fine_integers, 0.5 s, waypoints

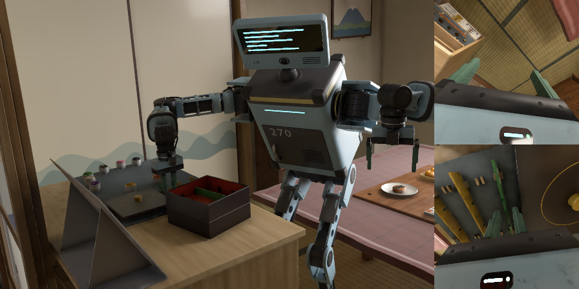R 529 -295 43, -1 0 -100, 95 -32 -1, 26. L 355 445 188, 0 0 -100, -25 97 0, 110. Base. Camera 1615 773 613, -77 -59 -26, -59 80 -6
52931,-29495,4281,-25488,-18261,166,2576,35457,44538,18828,-3918,31129,55,11000,0,0,0

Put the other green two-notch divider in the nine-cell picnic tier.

52920,-29506,3054,-25495,-18268,165,2576,35483,44566,18820,-3919,31131,58,11000,10,-5,0
